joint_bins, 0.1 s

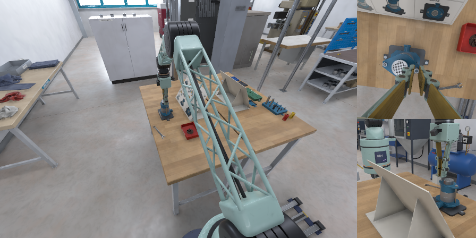R joints 3 60 63 0 57 -93, 1031 -48 174, 0 0 -100, -100 0 0, 12. Torso joints 281. Camera 59 182 858, 70 -25 -66, -34 -94 0

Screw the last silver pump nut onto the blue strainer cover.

128 128 129 128 127 128 12 128
